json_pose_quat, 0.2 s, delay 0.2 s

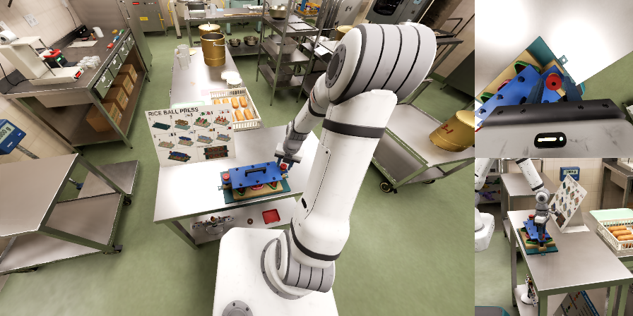R 462 -46 106, 0 0 -100, -32 -95 0, 41. Camera -1 154 735, 62 3 -78, 5 -100 0
{"arm": {"position": [0.462, -0.046, 0.106], "rotation": [0.001, -0.987, 0.162, 0.000], "gripper": 0.041}}

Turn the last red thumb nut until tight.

{"arm": {"position": [0.462, -0.046, 0.105], "gripper": 0.001}}
